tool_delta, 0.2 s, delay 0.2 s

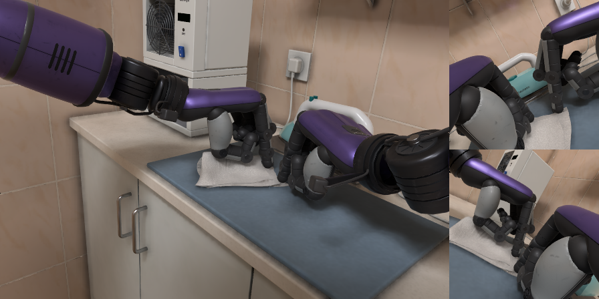R 154 333 713, -26 80 54, -12 -58 80, 0, tips 37 77 141, 30 84 218, 11 76 130, -17 70 116, -39 68 105. L 112 329 782, 53 85 9, -73 50 -46, 0, tips 37 -77 140, 30 -87 219, 10 -76 130, -18 -70 115, -39 -68 104. Camera 1204, 3 37 93, 100 -7 0

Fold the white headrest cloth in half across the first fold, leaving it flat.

R499499502500500500500t500500500i500499500m499500500r500501500l500500500 L490497501500499500500t500500500i500500500m500500500r500500500l500500500
